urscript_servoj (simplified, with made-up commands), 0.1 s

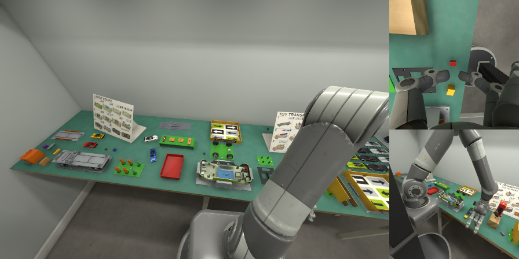R joints 27 30 -28 123 8 40 104, 314 -346 58, -7 0 -100, -100 5 7, 17, tips 0 -21 157, 30 125 157, 0 19 160, -30 122 160. Torso joints 740. Base. Camera 21 163 811, 70 5 -71, 8 -100 0
servoj([0.4753, 0.5160, -0.4915, 2.1463, 0.1474, 0.7005, 1.8169])
rq_move(226)
set_thumb([0.000, -0.021, 0.157])
set_index([0.030, 0.125, 0.157])
set_middle([0.000, 0.019, 0.160])
set_ring([-0.030, 0.122, 0.160])
set_torso([0.740])
set_base([0.000, 0.000, 0.0000])

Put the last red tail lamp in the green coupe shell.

servoj([0.4908, 0.5425, -0.4765, 2.1430, 0.1730, 0.6756, 1.8073])
rq_move(227)
set_ring([-0.030, 0.125, 0.156])
set_base([0.000, 0.000, -0.0003])
